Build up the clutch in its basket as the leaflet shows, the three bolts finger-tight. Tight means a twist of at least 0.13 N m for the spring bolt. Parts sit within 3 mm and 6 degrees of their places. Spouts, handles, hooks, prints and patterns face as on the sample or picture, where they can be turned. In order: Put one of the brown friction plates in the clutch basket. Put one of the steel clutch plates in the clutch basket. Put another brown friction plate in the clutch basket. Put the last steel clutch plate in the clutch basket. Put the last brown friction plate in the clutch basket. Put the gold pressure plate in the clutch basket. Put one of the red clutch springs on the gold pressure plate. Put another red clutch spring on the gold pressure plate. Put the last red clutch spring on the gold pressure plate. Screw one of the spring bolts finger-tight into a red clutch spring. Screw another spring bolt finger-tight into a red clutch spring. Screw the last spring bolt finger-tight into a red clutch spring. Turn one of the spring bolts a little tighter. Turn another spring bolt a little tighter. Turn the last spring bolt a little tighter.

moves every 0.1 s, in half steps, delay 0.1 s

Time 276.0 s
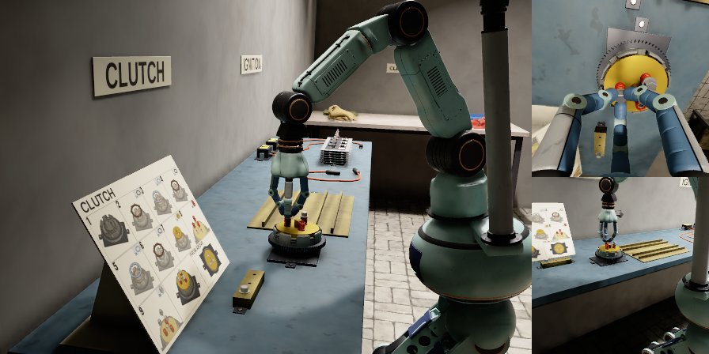C514 R519593551500600500577500437009t500488646i511506646m489506646e584482578

R500500500500598500500t500509496i487493493m511494494
R500500500500604500500t500510495i486492492m513493493
R500500500500602500500t500511494i484491490m514492491
R500500500500602502500
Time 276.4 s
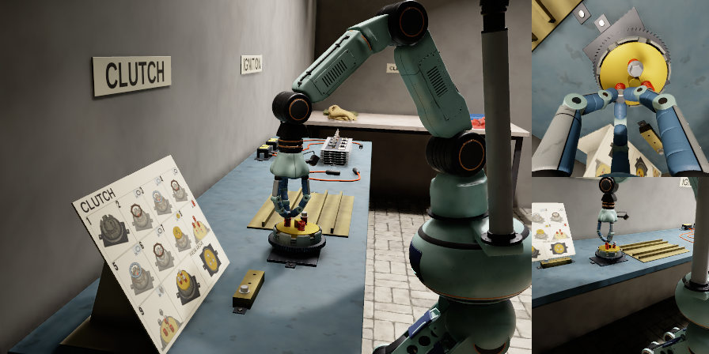C514 R519593551500600500505500400008t500488646i511506646m490506646e584482578

R500500500500604502500
R500500500500602500500i484492491
R500500500500602500500
R500500500500602500500
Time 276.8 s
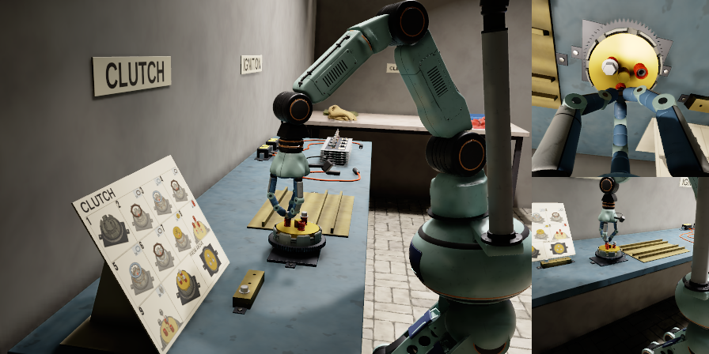C514 R519593551500600500434499425008t500488646i511506646m490506646e584482578

R500500500500604500500
R500500500500604500500
R500500500500602500500
R500500500500604500500
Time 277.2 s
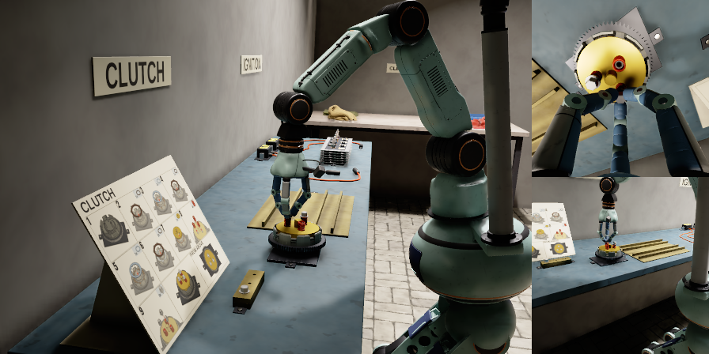C514 R519593551500600500401499484008t500488646i511506646m489506646e584482578

R500500500500604500500
R500500500500602500500
R500500500500604500500
R500500500500604500500
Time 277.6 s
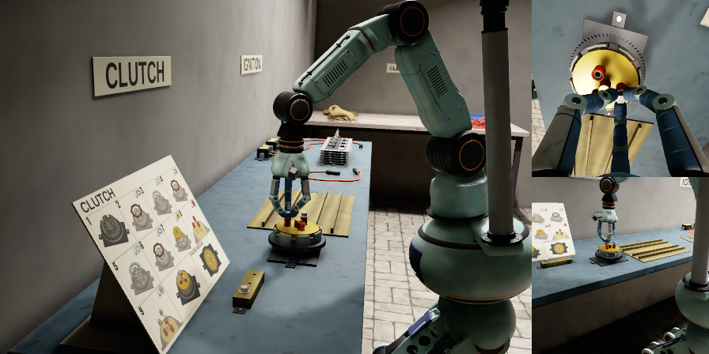C514 R519593551500600500419500558008t500488646i511506646m489506646e584482578

R500500500500602500500
R500500500500602500500
R500500500500602500500
R500502500500604500500
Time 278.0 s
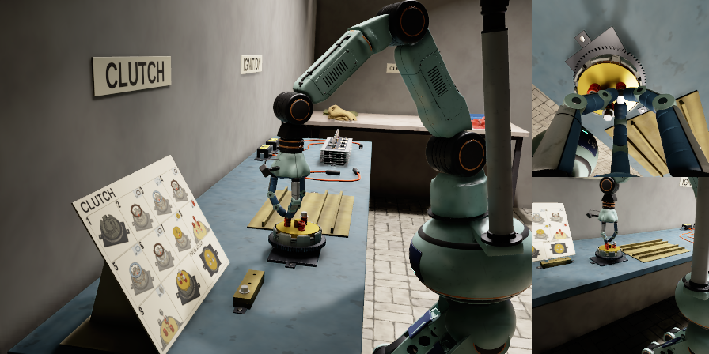C514 R519593551499600499482500598008t500488646i511506646m489506646e584482578

R500502500500602500500
R500500500500602500500
R498500500500600498500
R498502500500588498500
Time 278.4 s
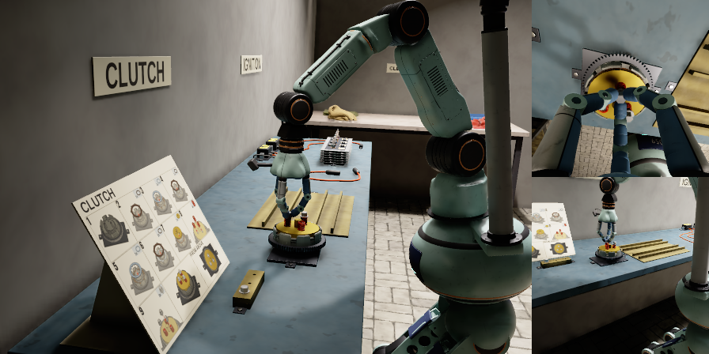C514 R519593551499600500556501583008t500488646i511506646m489506646e584482578

R500502500500564500500
R500500500500532500500
R500500500500508500500t500509495i487493493m512493493
Rt500507497i490495495m509494495
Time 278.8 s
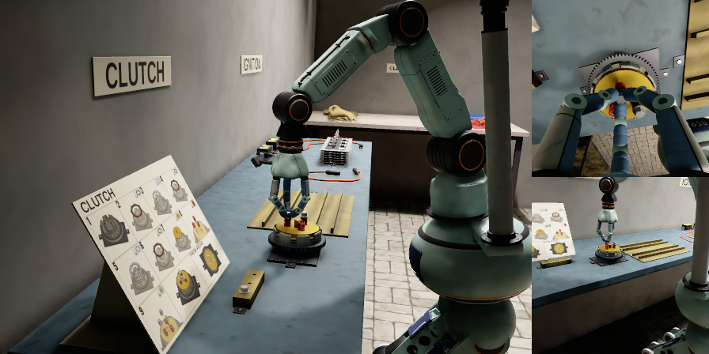C514 R519594551500600500583500555008t500488646i511506646m489506646e584482578

Rt500507496
R500502500500492500500t500504498i495497497m505497497
R500502500500480500500t500501500i499500500m501500500
R500500500500454500500t500498500i502501500m498501500
R500500500500422500500t500496500i504502500m497502500
